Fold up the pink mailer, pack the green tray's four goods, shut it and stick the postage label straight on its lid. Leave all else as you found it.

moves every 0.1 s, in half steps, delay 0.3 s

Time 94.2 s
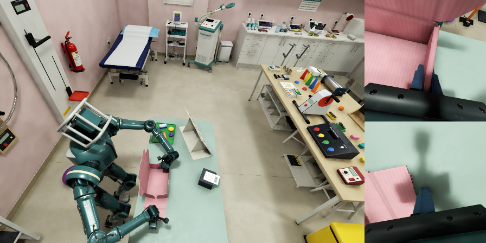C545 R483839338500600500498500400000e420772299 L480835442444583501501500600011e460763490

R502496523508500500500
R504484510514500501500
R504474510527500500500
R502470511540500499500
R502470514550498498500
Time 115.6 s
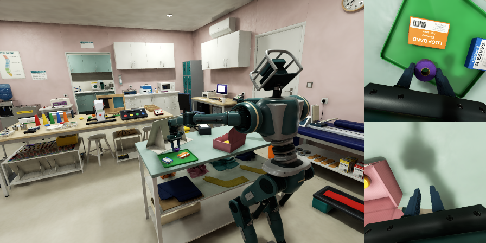C514 R635609648510599490570500571021e696553617 L481631572509599489422500437045e507555513

L623482493499498498500
L624484495499496498500
L624484495e502488506
L624484495499498498500e503482512
Re501494498 L626484495499498498500
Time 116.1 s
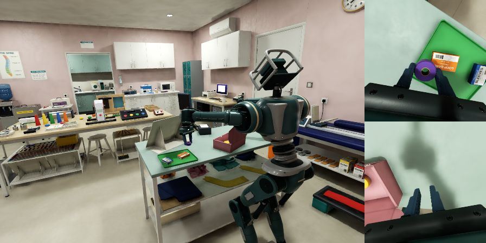C514 R635609648510599490570500571021e696552617 L507620571508599490423500436045e504549503

L627484494499496498500
L626484497
L624488505499496498500
L620490519
L614494540
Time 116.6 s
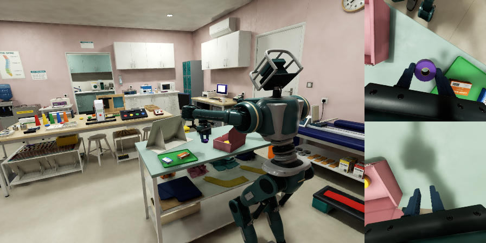C514 R635609648510599490570500571021e696552617 L540615569509599490425500433045e506545508

L610498557502498499500
L604500572501496498500
L600502573499496498500
L598504573
L594514571502496499500
